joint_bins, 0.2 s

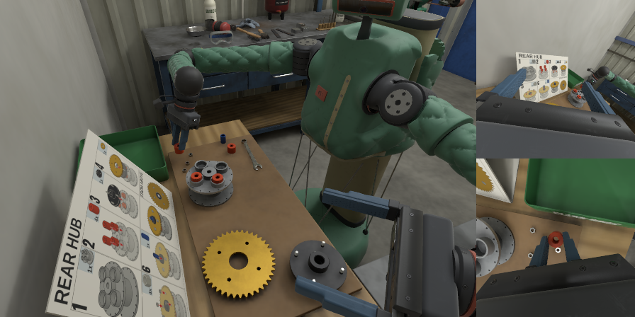R joints 84 40 -74 118 -106 93 59, 720 -71 79, 32 9 -94, 28 -96 0, 28. L joints 25 80 1 102 -37 51 -42, 715 551 346, 59 -80 -7, -79 -60 12, 110. Torso joints 512. Camera 883 673 616, -35 -69 -63, -88 47 -1

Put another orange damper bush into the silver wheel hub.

134 116 132 127 135 133 128 0 128 128 128 128 128 128 128 255 128
